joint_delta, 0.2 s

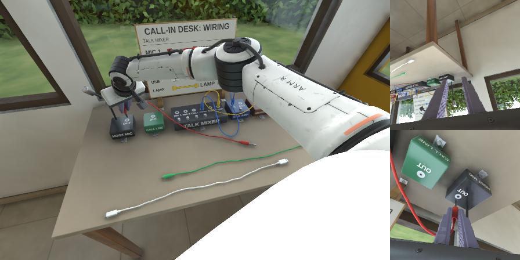R joints 91 12 -106 55 77 -50 42, 735 -86 114, 56 9 -82, -17 99 0, 14. L joints -47 63 52 121 108 -56 -41, 418 358 194, 61 -55 -57, 67 74 0, 32. Torso joints 342. Base. Head -33 46. Camera 137 -44 532, 58 -38 -72, -54 -84 0

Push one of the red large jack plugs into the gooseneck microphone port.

R486490499485493509502486 B500500500 E500500
